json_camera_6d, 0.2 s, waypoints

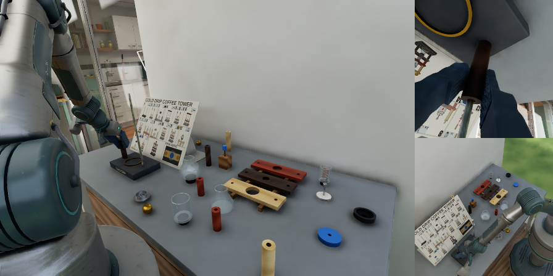R -399 31 966, 16 57 80, -98 0 20, 21. Base. Camera 423, -7 -94 -34
{"arm": {"position": [-0.399, 0.031, 0.966], "rotation": [-0.109, 0.821, -0.561, -0.980, 0.005, 0.197], "gripper": 0.021}, "base": [0.000, 0.000, 0.000]}

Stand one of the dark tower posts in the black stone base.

{"arm": {"position": [-0.400, 0.032, 0.966], "rotation": [-0.115, 0.815, -0.568, -0.981, -0.002, 0.195], "gripper": 0.036}, "base": [0.000, 0.000, 0.000]}
